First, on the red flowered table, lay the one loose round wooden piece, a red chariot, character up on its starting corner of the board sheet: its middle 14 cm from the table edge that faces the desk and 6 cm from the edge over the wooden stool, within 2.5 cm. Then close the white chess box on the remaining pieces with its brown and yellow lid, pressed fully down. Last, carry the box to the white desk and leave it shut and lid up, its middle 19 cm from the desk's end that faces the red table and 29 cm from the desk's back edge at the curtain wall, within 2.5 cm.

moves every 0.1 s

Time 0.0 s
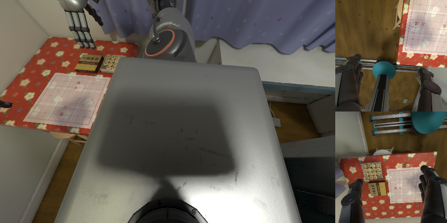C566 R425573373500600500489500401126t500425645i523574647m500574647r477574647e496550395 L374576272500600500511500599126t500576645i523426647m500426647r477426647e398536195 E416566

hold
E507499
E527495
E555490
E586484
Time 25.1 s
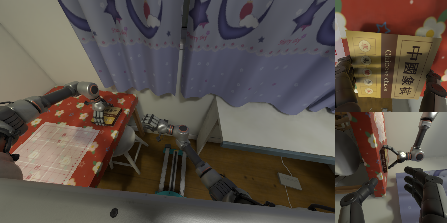C550 R466646350405500530500400500061t500460645i523538647m500538647r477538647e559641258 L392657375502600500517500599126t500585639i523417640m500417640r477417641e366575300 E505550

R499498500501500501500
R496494500502499503500
R492489501502499504500e498498505
R488484502503500506500e501497509
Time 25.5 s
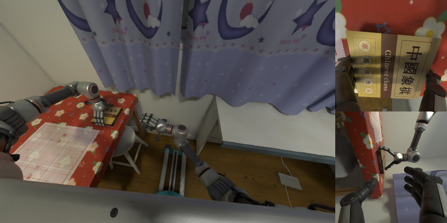C550 R464643350404496529503400498061t500460645i523538647m500538647r477538647e558641259 L392657375502600500517500599126t500585639i523417640m500417640r477417641e366575300 E505550

R486482502504500507500e500497510
R484481503505500508500e498496512
R482483503504500508500e498495514
R481487504502501507500e499494515
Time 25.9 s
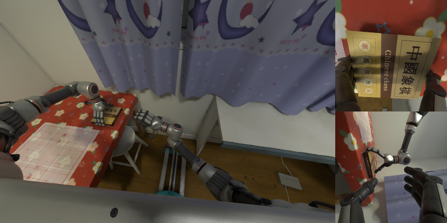C550 R456634351406482528516402491061t500460645i523538647m500538647r477538647e558639265 L392657375502600500517500599126t500585639i523417640m500417640r477417640e366575300 E505550

R481493504501502506500e499493515
R481501505500502503500e499493515
R481510505498503500500e499493516
R481517504497503498500e500492515
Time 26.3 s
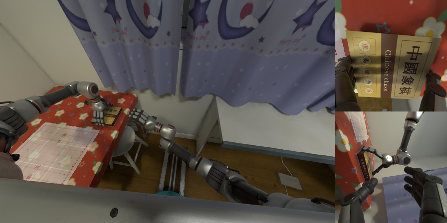C550 R448636353407479532519402491061t500460645i523538647m500538647r477538647e557636272 L392657375502600500517500599126t500585639i523417640m500417640r477417640e366575300 E505550

R483524502496502496500e501492515
R486529501496502493500e501493514
R489532500496502492500e502493512
R491531499496501491500e502494511
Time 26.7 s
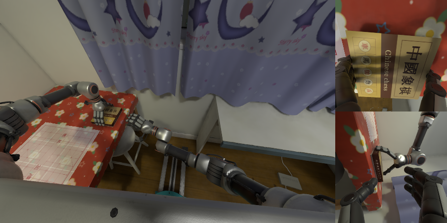C550 R442649354407489535510401496061t500460645i523538647m500538647r477538647e557632278 L392657375502600500517500599126t500585639i523417640m500417640r477417640e366575300 E505550

R494529498496500491500e502495509
R497524498497500493500e502495507
R498517499498500495500e502496505
R499510499499500496500e501498503
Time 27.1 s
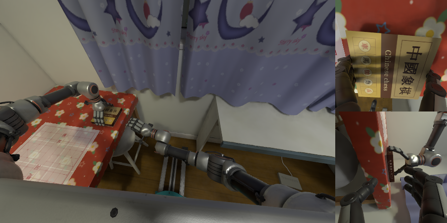C550 R441658353406499535501400500061t500460645i523538647m500538647r477538647e557630282 L392657375502600500517500599126t500585639i523417640m500417640r477417640e366575300 E505550

R500504500e501499501
Re501500501
hold
Li500519507m500518507
hold
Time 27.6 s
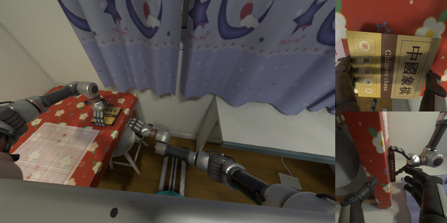C550 R441659353406500535500400500061t500460645i523538647m500538647r477538647e558630282 L392657375502600500517500599126t500585639i523417640m500417640r477417641e366575300 E505550

R497500501 L502501499500502500500
R494500502 L506500497500504500500
R490500504 L514500492500505500500
R488500504 L522500488500506500500e498496499
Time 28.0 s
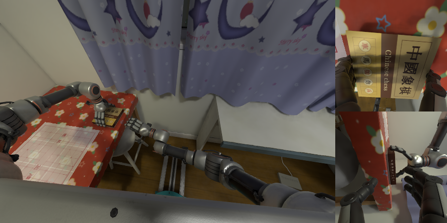C550 R438659354406500535500400500061t500460645i523538647m500538647r477538647e555629283 L397657372502600500522500597126t500585639i523417640m500417641r477417641e365575299 E505550

R487500505 L527500486500505500500
R487499505 L529500484500505500500
R488500505 L528500484499505499500
R489500504t500503500i500497500m500497500r500497500 L526500485499505499500
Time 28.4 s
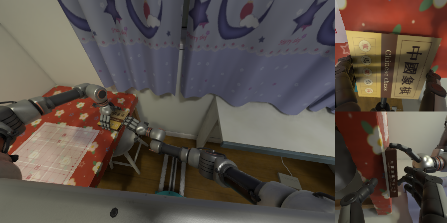C550 R432659356406500535500400500061t500460645i523538647m500538647r477538647e547627284 L409656366502600500530500595126t500585639i523417640m500417641r477417641e365574299 E505550

R491500503499500500500t500505500i500495500m500495500r500495500 L521500489500505499500
R494500502 L514500493500505500500
Ri500498500m500498500r500498500 L507500496
Rt500514497i500493499m500493499r500493499e502497504
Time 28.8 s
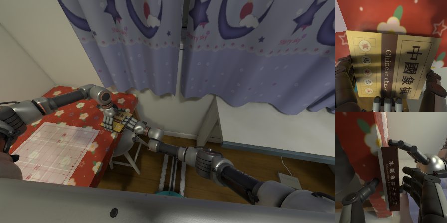C550 R430659356406500535500400501053t500464645i523534647m500534647r477534647e544625285 L414656363502600500535500594126t500585639i523417641m500417641r477417641e365575299 E505550

Rt500503500i500498500m500498500r500498500e504496507
R498500501t500501500
R497501501t500502500i500495500m500496500r500495500e497497504
R497500501t500509500i500489500m500490500r500489500e498497503
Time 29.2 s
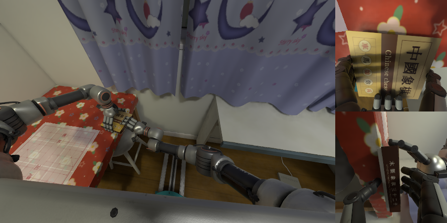C550 R429659357406500535500400500044t500469645i523529647m500530646r477529647e544624287 L414657363502600500535500594126t500585639i523417641m500417641r477417641e365575299 E505550

Rt500512500i500488500m500488500r500488500e500499501
R500500500t500511500i500490500m500489500r500490500
Rt500510497i500495498m500496499r500495498
Rt500521491i500490496m500491496r500490496
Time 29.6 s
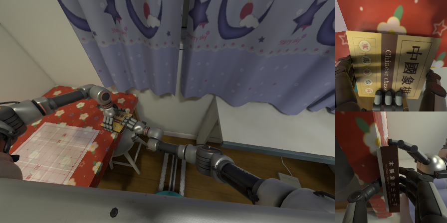C550 R429659357406500535500400500030t500475645i523523647m500523647r477523647e544623288 L414656363502600500535500594126t500585639i523417641m500417641r477417641e365575299 E505550

Rt500530485i500485494m500486494r500484494 Lt500469511i500517507m500517507r500516507
Ri500484494r500484494 Lt500486507i500508504m500508504r500508504
Rt500530486i500481494m500482495r500481494 Lt500501500i500500501m500499500r500499500
Lt500501499i500499499m500499499r500499499
Lt500501499i500499498m500498498r500498498
Rm500483494 Lt500501499i500498498m500498498r500498498
Lt500502498i500497497m500497497r500497497
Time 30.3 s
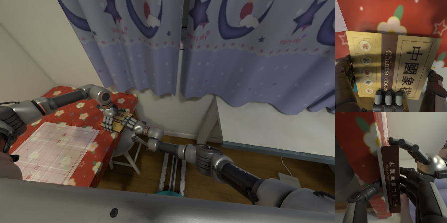C550 R429659357406500535500400500028t500477644i523522646m500523646r477523646e544623287 L414657363502600500535500594126t500588637i523415639m500415639r477415639e365575299 E505550

L500500500t500510492i500489494m500490494r500490494
Lm500492495r500492495
Lt500507494i500493496m500493496r500493496
hold
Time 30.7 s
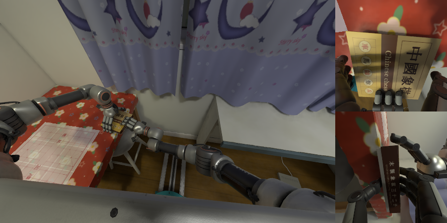C550 R429659357406500535500400500028t500477644i523522646m500522646r477523646e544623287 L414657363502600500535500594126t500596631i523405633m500407634r477406634e365575299 E505550

Lt500501499
hold
R500498500501500502500 L500493500
R500494500502500504500 L500482500
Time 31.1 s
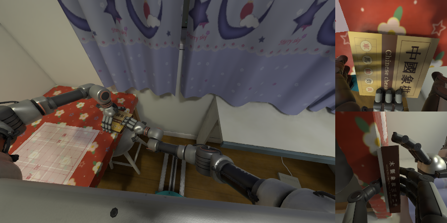C550 R429658357406498535502400499028t500477644i523522647m500522646r477522647e543623287 L414654363502600499535500594126t500597630i523405633m500406633r477405633e365574299 E505550

R501489498501501504500m500483494 L496470499
R503483497501502502500t500530486 L490462497
R511479495501504501500 L481463494
R521477491500505501500 L472468491
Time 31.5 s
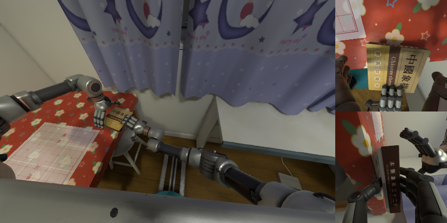C550 R432651355408496539504400499028t500477644i523522647m500522646r477522647e549627284 L408639361502600500535499594126t500597630i523405633m500406633r477405633e361568295 E505550

R533479489500505501500 L467477490
R543483488501505501500 L468483490
R548489487501506501500 L473489492
R548493486501506502500 L480493494
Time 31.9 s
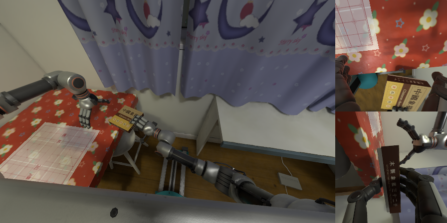C550 R452645350412497547503400498028t500477644i523522647m500522646r477522647e566637270 L395632357502600500535499594126t500597630i523405633m500406633r477405633e354563286 E505550

R548494486501506502500 L488496496
R548494487501507502500 L495499498
R548494487500507502500
R548493487500507501500
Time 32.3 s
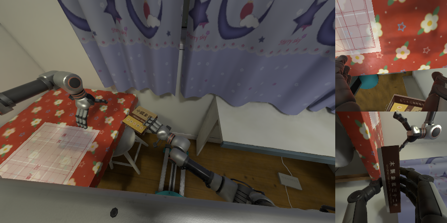C550 R474642344417496555503400498028t500477644i523522647m500522646r477522647e579642253 L393632356502600500535500594126t500597630i523405633m500406633r477405633e353563284 E505550

R548493487501508501500
R548492487501508502500
R547492487501508502500
R547492488501509501500
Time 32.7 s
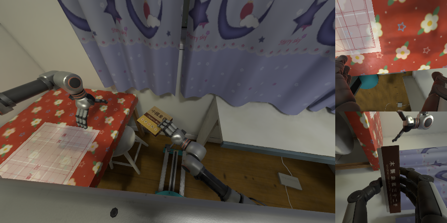C550 R496639339424496565503400497028t500477644i523522647m500522646r477522647e590643235 L393632356502600500535500594126t500597630i523405633m500406633r477405633e353563284 E505550

R547493487501509501500
R547493486501509502500
R547493485501509502500
R547494484501510501500
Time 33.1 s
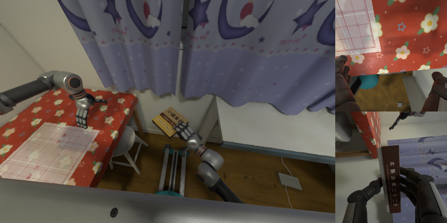C550 R515636334433496574503400497028t500477644i523522647m500522646r477522647e597639218 L393632356502600500535500594126t500597630i523405633m500406633r477405633e353563284 E505550

R547495484501510501500
R546495482500510501500
R545496481500510501500
R545497480501510502500
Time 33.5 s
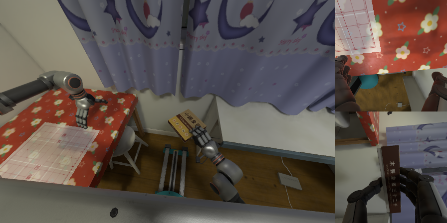C550 R539634325446496584502400497028t500477644i523522647m500522646r477522647e601633199 L393632356502600500535500594126t500597630i523405633m500406633r477405633e353563284 E505550

R545498479501511502500
R545498478501511501500
R545498478501511501500
R545499479501511501500
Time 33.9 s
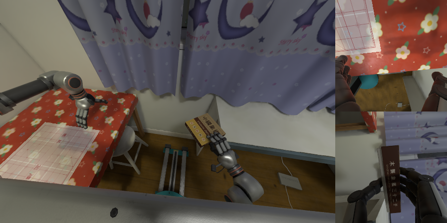C550 R559633316459496591501400497028t500477644i523522647m500522646r477522647e601624182 L393632356502600500535500594126t500597630i523405633m500406633r477405633e353563284 E505550

R545499480501511501500
R546499482501512501500
R547500484501512501500r500481493
R548501485501512501500e491486481
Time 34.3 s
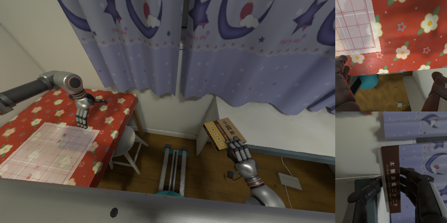C550 R580632308474496597501400496028t500477644i523522647m500522646r477522647e598616170 L393632356502600500535500594126t500597630i523405633m500406633r477405633e353563284 E505550

R549502486501512501500
R549502488501513501500
R549502491501513501500i500481493
R549502492501513501500
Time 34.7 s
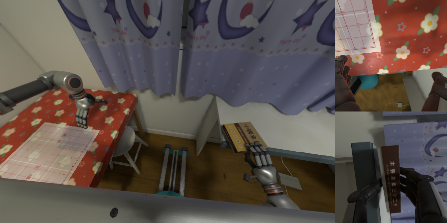C550 R602632303492496600500400496028t500477644i523522647m500522646r477522647e595612165 L393632356502600500535500594126t500597630i523405633m500406633r477405633e353563284 E505550

R547502493501513501500
R542503494501513501500
R533502496501513501500t500529486
R524502497501513501500
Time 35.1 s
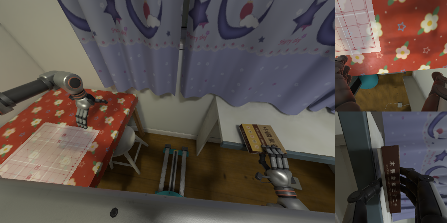C550 R619633301510496599499400496028t500477644i523522647m500522646r477522647e588615165 L393632356502600500535500594126t500597630i523405633m500406633r477405633e353563284 E505550

R514504498500510500500
R505507500499505500500
R501509502499502501500
R500512502498501501500
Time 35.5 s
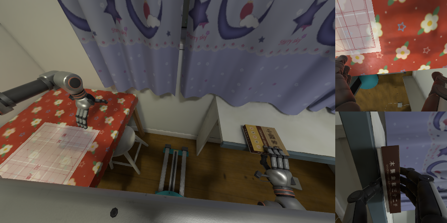C550 R622636301516498599499400498028t500477644i523522647m500522646r477522647e581619167 L393632356502600500535500594126t500597630i523405633m500406633r477405633e353563284 E505550

R500510502498500501500
R500506501
R500503500499500500500
hold
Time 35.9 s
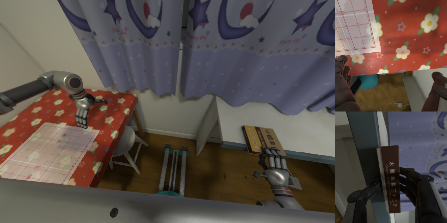C550 R622639302516500599500400500028t500477644i523522646m500522646r477522646e581620168 L393632356502600500535500594126t500597630i523405633m500406633r477405633e353563284 E505550

hold
Rm500483494r500482494
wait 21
Rt500528487i500482494
Rt500514496i500491498m500492498r500491498
Rt500499500i500500501m500500501r500500501
Ri500501500m500501500r500501500
Rt500499500i500502500m500502500r500502500
Rt500499499i500502499m500502499r500502499
Rt500497500i500503500m500503500r500503500
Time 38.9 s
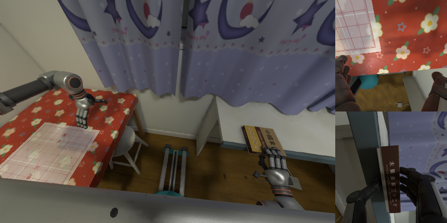C550 R622639301516500599500400500034t500474644i523525647m500525646r477525647e581619168 L393632356502600500535500594126t500597630i523405633m500406633r477405633e353563284 E505550

R500500501t500491500i500509500m500509500r500509500
Ri500508500m500508500r500508500
Rm500506500
hold
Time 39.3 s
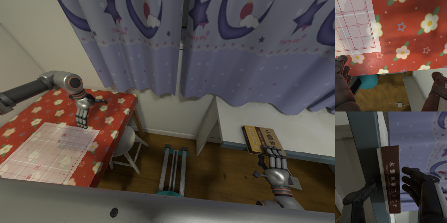C550 R622639302516500599500400500049t500466645i523533647m500533647r477533647e581620168 L393632356502600500535500594126t500597630i523405633m500406633r477405633e353563284 E505550

hold
hold
R499500495499497500500
R499500488498494500500
R499496481497492500500
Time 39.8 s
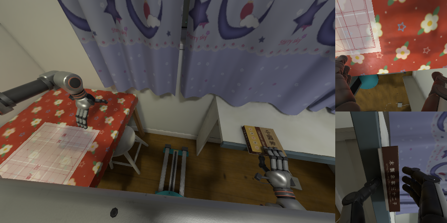C550 R622639299512502599500400502050t500466644i523533647m500533647r477533647e586615165 L393632356502600500535500594126t500597630i523405633m500406633r477405633e353563284 E505550

R498489475497491500500
R498482481497491500500
R500477493497491500500
R501480503497491500500
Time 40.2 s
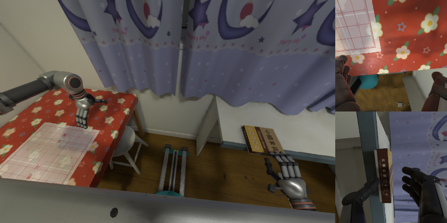C550 R621632292498507600499400507050t500466644i523533647m500533647r477533647e601598157 L393632356502600500535500594126t500597630i523405633m500406633r477405633e353563284 E505550

R502489509496491501500
R503495513497493500500
R503499515
R503500520
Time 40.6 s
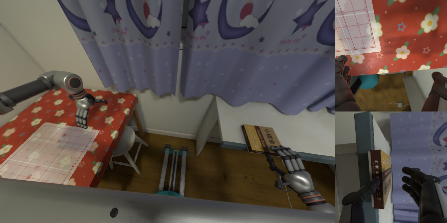C550 R622629297489511599499401511050t500465645i523533647m500533647r477533647e613593161 L393632356502600499535500594126t500597630i523405633m500406633r477405633e353563284 E505550

R504500525
R505500529t500500501
R504501529
R503500524
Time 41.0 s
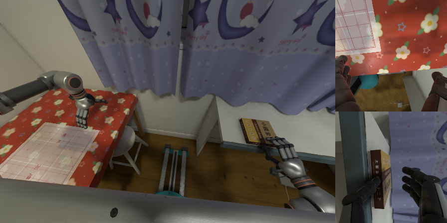C550 R623629309489511599499401511050t500465645i523533647m500533647r477533647e617602170 L393632356502600499535500594126t500597630i523405633m500406633r477405633e353563284 E505550

R503500516500500500500
R503499502
R503498487
R504497474
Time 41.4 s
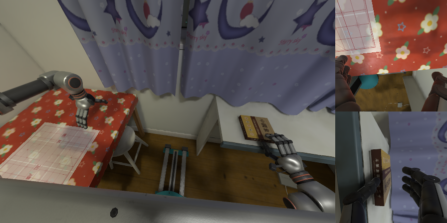C550 R625628310489511599499401511050t500465645i523533647m500533647r477533647e618602171 L393632356502600499535500594126t500597630i523405633m500406633r477405633e353563284 E505550

R506496465
R506496467
R504497475
R503499485
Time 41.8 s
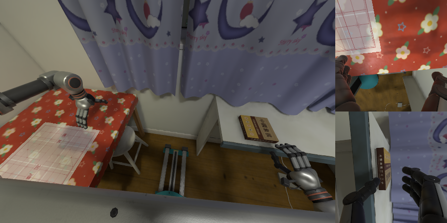C550 R627627297489511599499401511050t500465645i523533647m500533647r477533647e617590162 L393632356502600500535500594126t500597630i523405633m500406633r477405633e353563284 E505550

hold
R500500499
hold
hold
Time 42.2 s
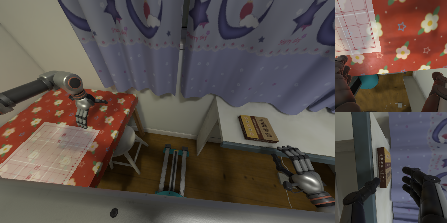C550 R627627295489511599499401511050t500465645i523533647m500533647r477533647e616588161 L393632356502600500535500594126t500597630i523405633m500406633r477405633e353563284 E505550

hold
hold
hold
hold
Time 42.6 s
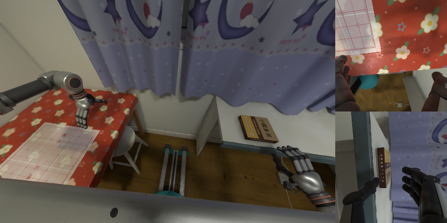C550 R627627295489511599499401511050t500465645i523533647m500533647r477533647e616588161 L393632356502600500535500594126t500597630i523405633m500406633r477405633e353563284 E505550

hold
hold
hold
hold
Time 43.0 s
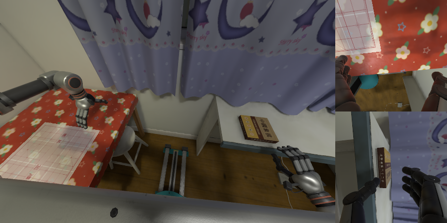C550 R627627295489511599499401511050t500465645i523533647m500533647r477533647e616588161 L393632356502600500535500594126t500597630i523405633m500406633r477405633e353563284 E505550

done
